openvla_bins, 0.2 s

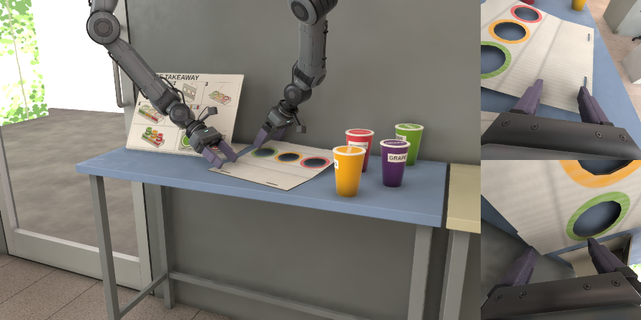R 93 -67 1495, -41 68 60, -66 24 -71, 94. L -43 1 1349, 68 68 -28, -57 25 -78, 64. Base. Camera 411, -3 -96 -29

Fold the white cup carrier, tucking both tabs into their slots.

124 130 125 128 128 128 254 128 128 128 128 128 128 174 128 128 128
